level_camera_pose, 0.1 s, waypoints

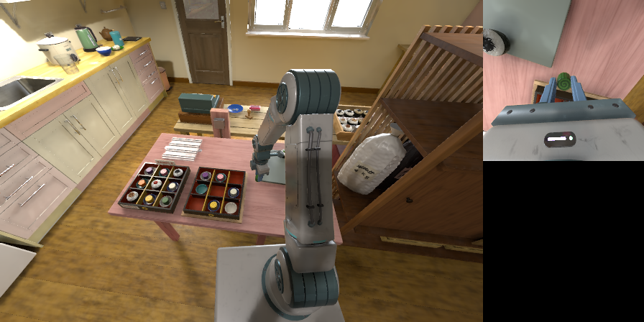R 85 681 503, 0 100 0, 24 0 -97, 28. Base. Camera 1570, 0 75 66, 100 0 0
R521670376500600500524500403028 B500500500

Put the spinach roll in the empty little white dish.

R498670353500600500586500448028
